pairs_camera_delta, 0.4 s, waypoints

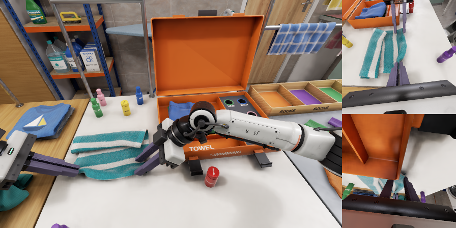R -97 160 490, -67 60 44, 12 67 -74, 34. L -290 168 463, 64 44 63, 25 65 -71, 5. Base. Head -5 42. Camera 1267, 0 -74 -67

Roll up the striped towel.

R: position x=-1 y=-3 z=+5 rotation rx=+0.3 ry=-0.1 rz=+0.1 grip=-10 | L: rotation rx=+0.0 ry=+0.1 rz=+0.1 grip=-5 | base forward=+0 left=+0 turn_left=+0.0
